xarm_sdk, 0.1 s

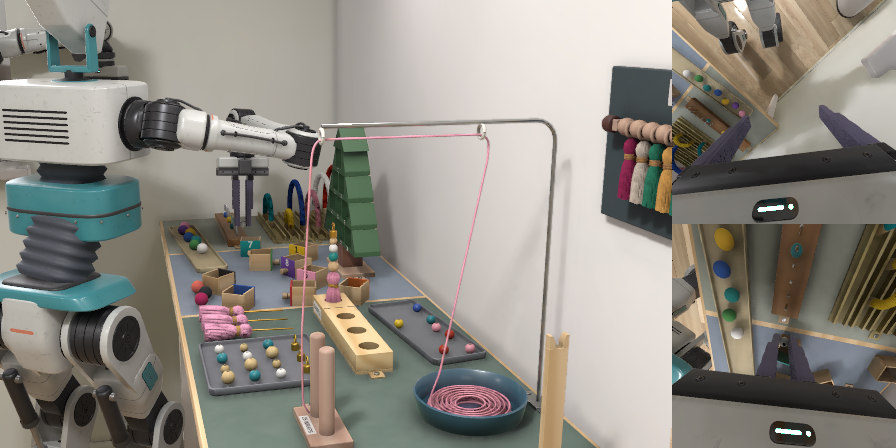R 384 -247 68, -17 -6 -98, 60 -80 -5, 17. L 420 180 289, 0 0 -100, 0 100 0, 128. Base. Camera -1427 -1182 548, 91 34 -23, 35 -94 0
right.set_servo_cartesian([383.7, -247.5, 68.4, -177.1, 9.7, 37.5])
right.set_gripper_position(115)
left.set_servo_cartesian([420.3, 180.0, 289.1, 179.9, 0.1, -180.0])
left.set_gripper_position(850)
base.move(0.0, 0.0, 0.0)

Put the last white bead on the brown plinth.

right.set_servo_cartesian([420.3, -214.4, 72.2, -178.9, 10.8, 36.1])
right.set_gripper_position(75)
left.set_servo_cartesian([420.1, 180.1, 288.9, 180.0, 0.0, -180.0])
base.move(-0.1, 0.0, 0.0)
